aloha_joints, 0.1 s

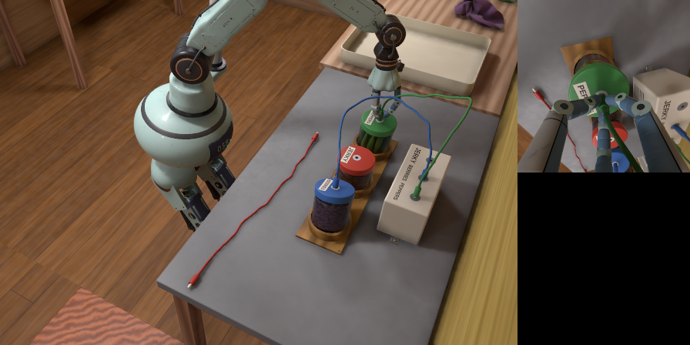R joints -21 27 87 -15 55 70, 530 165 161, 13 -12 -98, 74 -65 18, 9, tips 0 -13 146, 10 5 146, -11 7 146. Torso joints 277. Base. Camera 775 -1044 1106, -34 61 -71, 88 48 0
[-0.373, 0.477, 1.523, -0.259, 0.952, 1.229, 0.06, 0.000, -0.013, 0.146, 0.010, 0.005, 0.146, -0.011, 0.007, 0.146, 0.277, 0.000, 0.000, 0.000]

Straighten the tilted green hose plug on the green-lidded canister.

[-0.378, 0.474, 1.529, -0.271, 0.952, 1.241, 0.19, 0.000, 0.015, 0.128, -0.022, -0.013, 0.118, 0.022, -0.013, 0.117, 0.277, 0.000, 0.000, 0.000]
